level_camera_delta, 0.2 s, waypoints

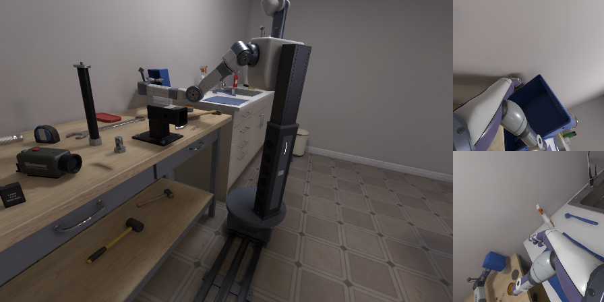R 107 -97 1792, -79 34 -52, -47 21 86, 96, tips 15 -12 123, 21 106 124, 4 106 125, -13 107 122, -28 104 102. L -479 152 1537, 52 -14 84, 85 -5 -53, 96, tips 15 22 119, 21 -112 120, 4 -109 125, -13 -109 120, -28 -103 103. Base. Camera 1229, 3 39 92, 100 -8 0

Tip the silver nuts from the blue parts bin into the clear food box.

R501500500 L498502494507498496500t495478505i499517505m503516502r502512503l500502501 B500500500
